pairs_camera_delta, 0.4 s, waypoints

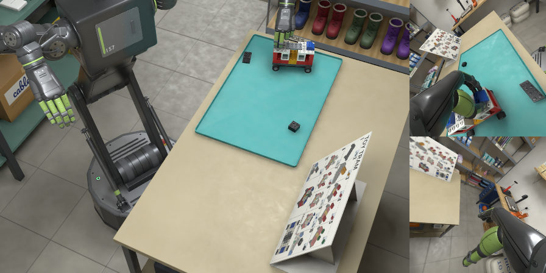R -399 -81 1432, 3 62 78, 58 63 -52, 96, tips 15 -12 123, 21 106 124, 4 106 125, -13 107 122, -28 104 102. L 295 -379 2054, 1 65 76, 16 -76 64, 25, tips 15 -28 124, 23 -69 125, 5 -68 125, -10 -43 56, -22 -41 51. Base. Camera 2323, -3 -62 -78

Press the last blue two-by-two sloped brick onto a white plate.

R: position x=-1 y=+0 z=+0 thumb thumb_x=+0 thumb_y=+0 thumb_z=+0 | L: position x=-1 y=+10 z=+11 rotation rx=+0.1 ry=+0.1 rz=+0.1 grip=-15 thumb thumb_x=+2 thumb_y=-29 thumb_z=-11 index index_x=-2 index_y=+16 index_z=-5 middle middle_x=+0 middle_y=+16 middle_z=-6 ring ring_x=+0 ring_y=+0 ring_z=+0 little little_x=+0 little_y=+0 little_z=+0 | base forward=+0 left=+0 turn_left=+0.0
